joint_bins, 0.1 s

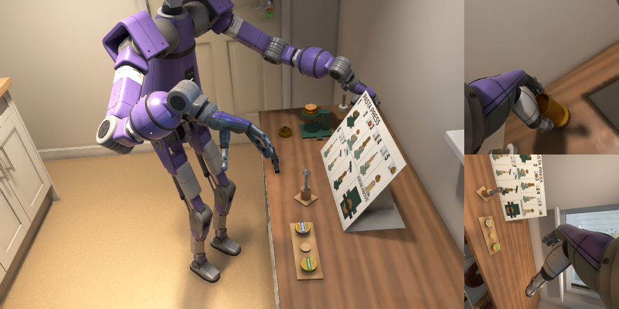R joints 43 54 -7 105 -122 71 129, 537 -369 371, 57 -40 -72, 57 82 0, 96, tips 15 -12 123, 21 106 124, 4 106 125, -13 107 122. L joints 50 32 -30 62 15 -66 49, 591 379 105, 0 0 -100, -81 -59 0, 65, tips 15 -7 124, 24 -87 125, 6 -86 125, -10 -40 66. Torso joints 530. Base. Camera 1013 -1019 1014, -49 62 -61, 82 56 -9

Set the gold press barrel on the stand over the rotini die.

128 128 128 128 128 128 128 255 128 128 128 128 128 128 128 128 128 128 128 128 128 128 128 128 128 128 128 146 128 127 128 128 129 128 128 129 128 128 128 128 128 128 128 128
